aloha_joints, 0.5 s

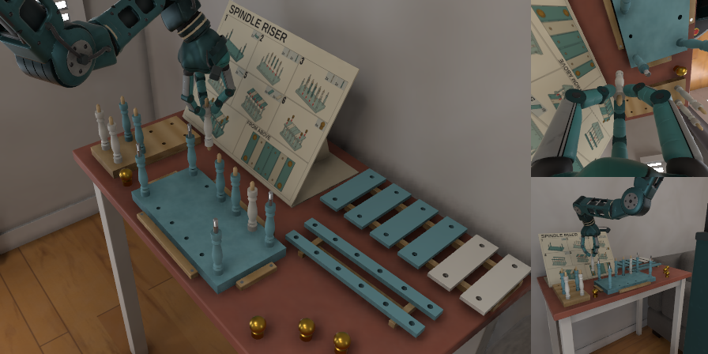R joints -34 23 76 -38 -87 -108, 490 199 163, 0 0 -100, -77 64 0, 13, tips 0 -16 152, 13 8 152, -12 7 152. Torso joints 812. Base. Camera 114 -722 763, 38 69 -62, 88 -48 1
[-0.602, 0.406, 1.325, -0.670, -1.518, -1.883, 0.09, 0.000, -0.016, 0.152, 0.013, 0.008, 0.152, -0.012, 0.007, 0.152, 0.812, 0.000, 0.000, 0.000]

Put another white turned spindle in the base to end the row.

[-0.515, 0.275, 1.482, -0.692, -1.621, -1.808, 0.00, 0.000, -0.009, 0.149, 0.004, 0.001, 0.147, -0.002, 0.001, 0.147, 0.812, 0.000, 0.000, 0.000]
